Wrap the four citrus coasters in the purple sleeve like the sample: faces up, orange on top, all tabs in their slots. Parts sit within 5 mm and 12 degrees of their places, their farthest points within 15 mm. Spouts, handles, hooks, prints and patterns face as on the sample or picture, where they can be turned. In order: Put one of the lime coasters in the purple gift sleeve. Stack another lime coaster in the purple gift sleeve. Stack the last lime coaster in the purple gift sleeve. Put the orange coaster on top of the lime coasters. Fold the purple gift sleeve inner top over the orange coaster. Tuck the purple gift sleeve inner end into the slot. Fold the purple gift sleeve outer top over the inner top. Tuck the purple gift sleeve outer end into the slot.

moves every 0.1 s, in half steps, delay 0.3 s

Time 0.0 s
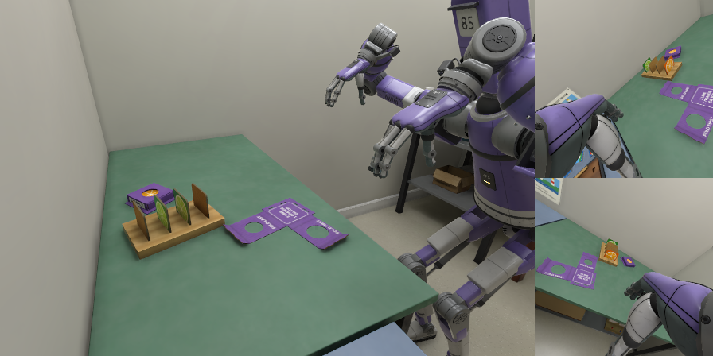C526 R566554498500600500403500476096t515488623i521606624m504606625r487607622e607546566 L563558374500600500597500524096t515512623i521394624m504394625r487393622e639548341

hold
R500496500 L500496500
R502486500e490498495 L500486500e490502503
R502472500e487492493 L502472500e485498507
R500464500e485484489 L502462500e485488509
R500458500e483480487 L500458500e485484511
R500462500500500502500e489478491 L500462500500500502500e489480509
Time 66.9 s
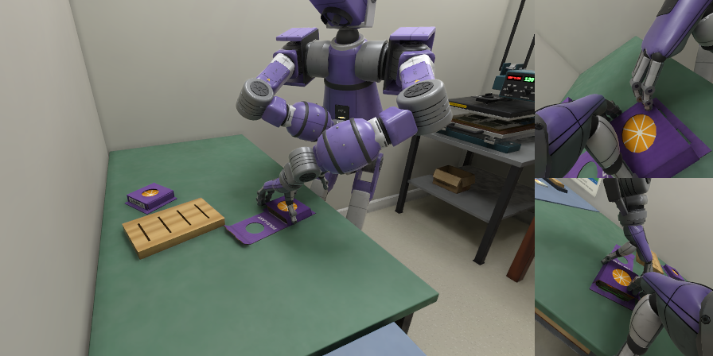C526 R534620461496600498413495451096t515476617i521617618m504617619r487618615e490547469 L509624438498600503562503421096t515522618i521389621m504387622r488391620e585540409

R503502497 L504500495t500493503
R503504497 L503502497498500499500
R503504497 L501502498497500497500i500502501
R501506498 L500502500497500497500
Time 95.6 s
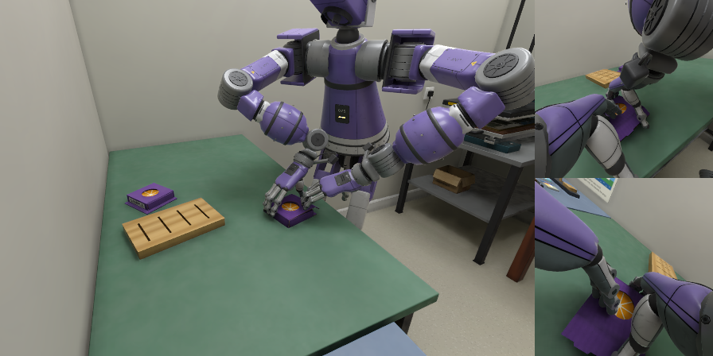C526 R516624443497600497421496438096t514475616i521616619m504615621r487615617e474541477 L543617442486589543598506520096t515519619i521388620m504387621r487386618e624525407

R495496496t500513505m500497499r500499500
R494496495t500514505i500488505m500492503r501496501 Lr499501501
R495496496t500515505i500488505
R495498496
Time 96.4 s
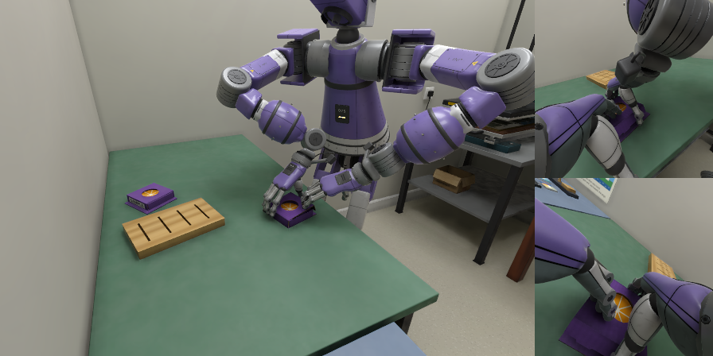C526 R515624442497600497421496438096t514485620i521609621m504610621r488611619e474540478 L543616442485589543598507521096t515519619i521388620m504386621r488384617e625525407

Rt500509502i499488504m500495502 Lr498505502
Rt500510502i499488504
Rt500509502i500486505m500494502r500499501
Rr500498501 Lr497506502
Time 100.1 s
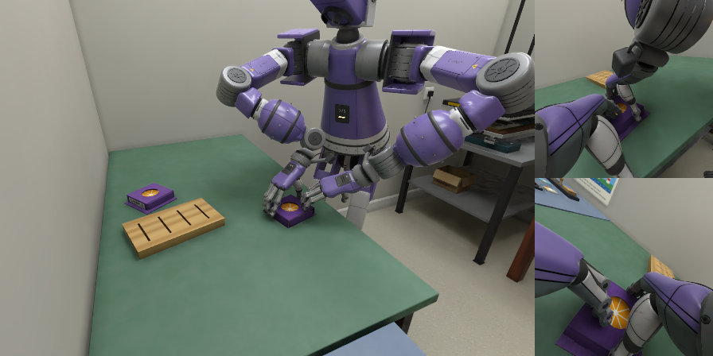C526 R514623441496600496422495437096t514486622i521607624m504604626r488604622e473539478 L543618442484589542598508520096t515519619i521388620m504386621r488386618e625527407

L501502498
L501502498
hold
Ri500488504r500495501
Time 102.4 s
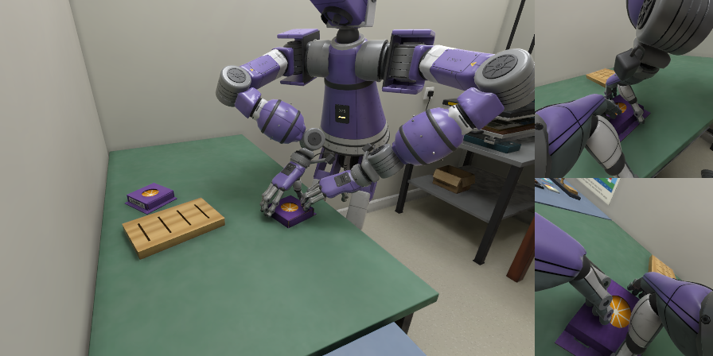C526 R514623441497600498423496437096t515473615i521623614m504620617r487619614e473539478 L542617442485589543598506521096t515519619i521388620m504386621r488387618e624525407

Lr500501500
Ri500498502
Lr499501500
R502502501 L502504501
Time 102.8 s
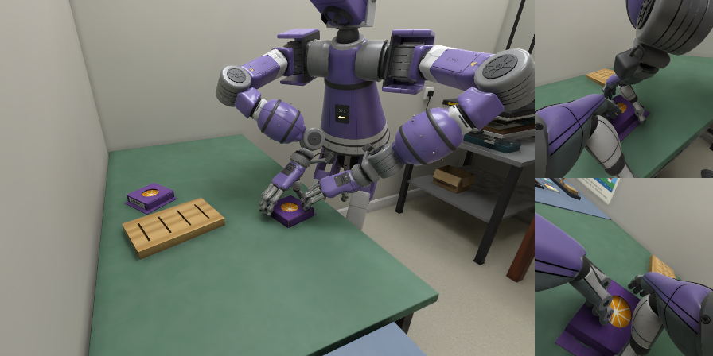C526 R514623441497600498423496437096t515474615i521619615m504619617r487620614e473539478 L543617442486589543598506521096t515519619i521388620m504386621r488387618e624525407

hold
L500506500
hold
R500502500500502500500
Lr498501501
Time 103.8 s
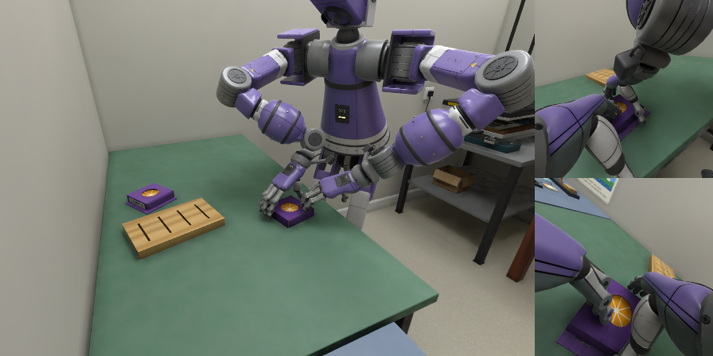C526 R514624442497600498422496437096t515475615i521619616m504619617r487620614e473539478 L543618442485589543598506521096t515519619i521388620m504387621r489386618e624526407

hold
hold
Lr497501500e503510503
hold
hold
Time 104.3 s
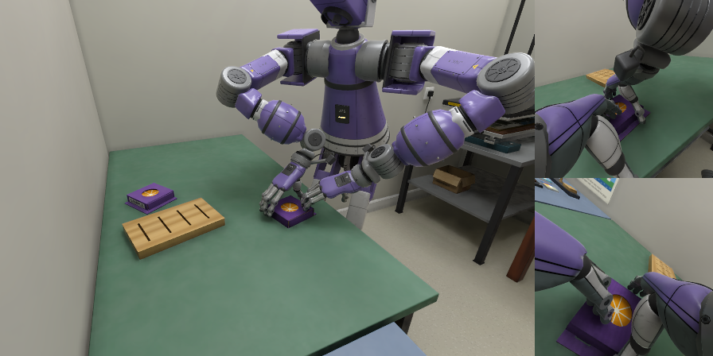C526 R514624442497600498422496437096t515475615i521619616m504619617r487620614e473539478 L543618442485589543598506521096t515519619i521388620m504387621r488386618e625527408

Lr497501500e502506501
hold
hold
Lr497501501e504508501
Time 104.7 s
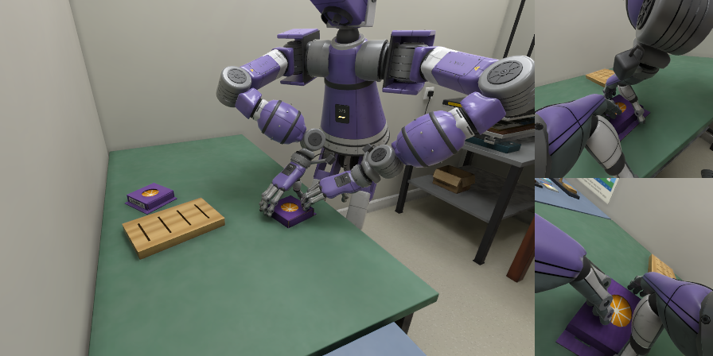C526 R514624442497600498422496437096t515475615i521619616m504619617r487620614e473539478 L543618442485589543598506520096t515519619i521388620m504387621r488386617e628529408

L500504500
Le506510502
hold
Lr497501501e506512505
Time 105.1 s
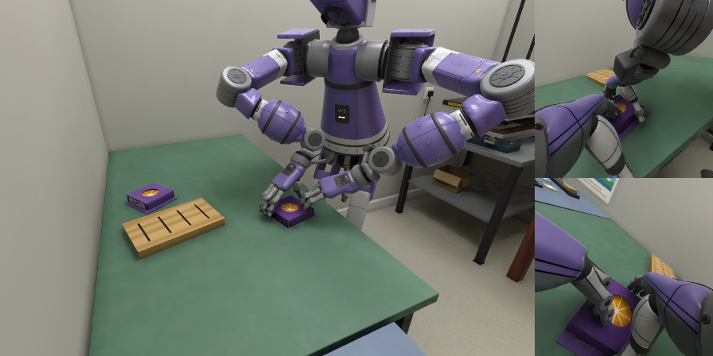C526 R514624442497600498422496437096t515475615i521619616m504619617r487620614e473539478 L543618442485589543598506520096t515519619i521388620m504387621r488386617e629531409

Le510516506
Lr497500501e510518506
Le512520508
Le514524512
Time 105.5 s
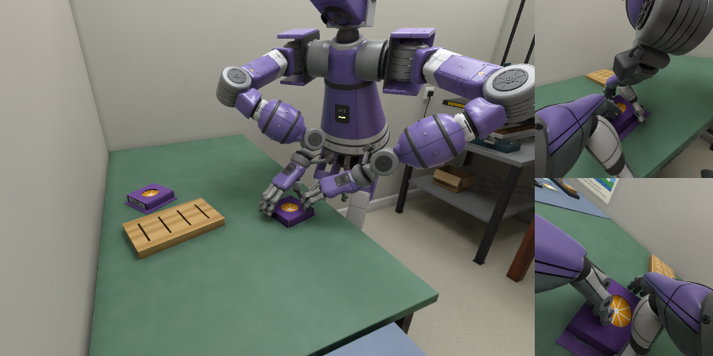C526 R514624442497600498422496437096t515475615i521619616m504619617r487620614e473539478 L542618442485589543598506520096t515519619i521388620m504387621r488387618e632534410

Le517528514
Le518532516
Le519536518
Le519538521
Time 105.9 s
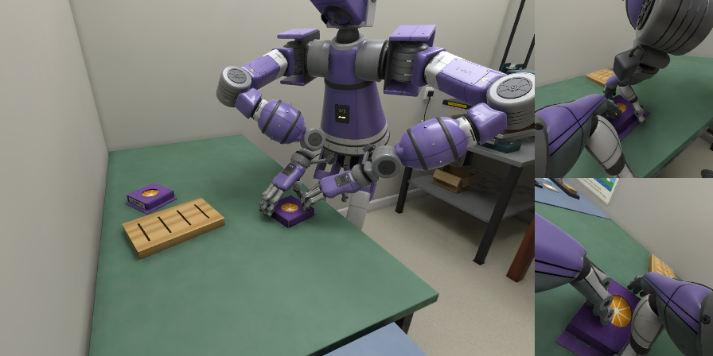C526 R514624442497600498422496437096t515475615i521619616m504619617r487620614e474539478 L543617442485589543598507520096t515519619i521388620m504387621r487386618e636539413

R498494499 L500502500r497500500e516530519
R500488500 L500496500e509516511
R500472500 L505480494
R502454501 L513462488
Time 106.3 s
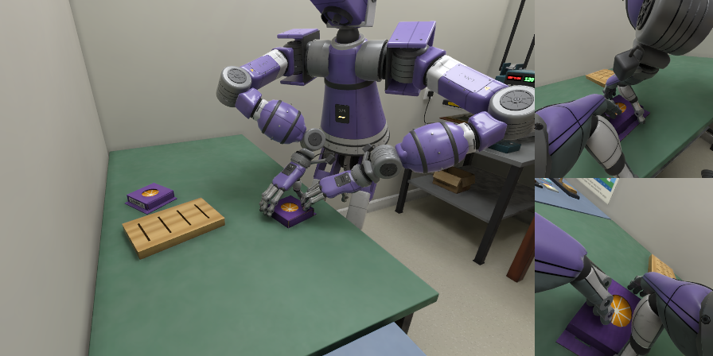C526 R514623442497600498422496437096t515475615i521619616m504619617r487620614e473539478 L543617442485589543598506521096t515519619i521388620m504387621r487386618e641546417

R505440504 L525448477r502500500
R508438506 L540444468
R508446506 L543450465r503500499
R507462504 L535462472
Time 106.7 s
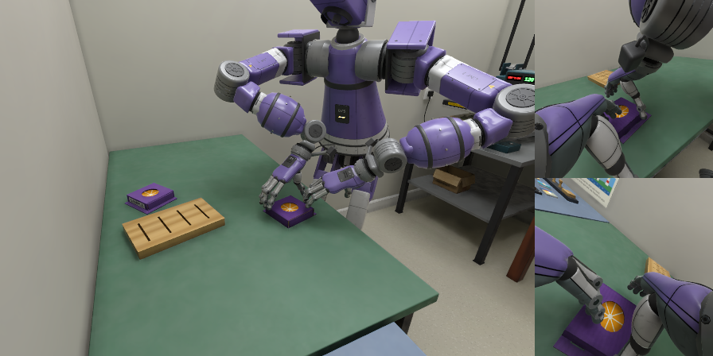C526 R515614442497600497422496437096t515475615i521619616m504619617r487620614e472533478 L546610439486589543598505521096t515519619i521388620m504387621r485386618e645541419

R505480504 L519480484
R502492501 L508492494
hold
hold
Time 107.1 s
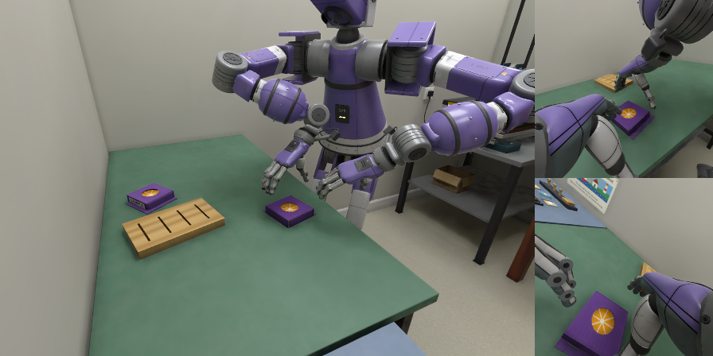C526 R516605443497600498422496437096t515475615i521619616m504619617r487620614e471528478 L553602433486589543598505521096t515519619i521388620m504387621r488386617e653535422

hold
hold
hold
hold
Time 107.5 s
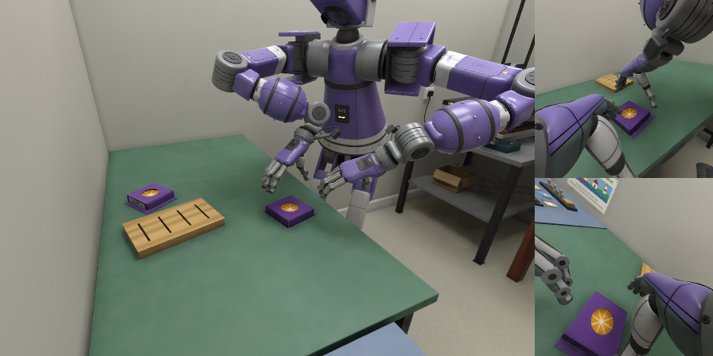C526 R516605443497600498422496437096t515475615i521619616m504619617r487620614e471528478 L553601433486589543598505521096t515519619i521388620m504387621r488386617e653535423

hold
hold
hold
hold
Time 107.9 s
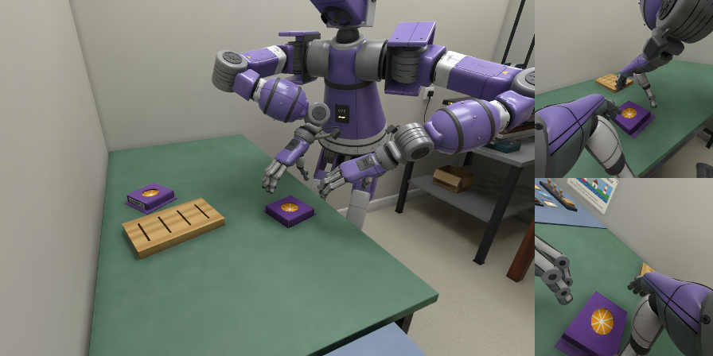C526 R516605443497600498422496437096t515475615i521619616m504619617r487620614e471528478 L553601433486589543598505521096t515519619i521388620m504387621r488386617e653535422

done
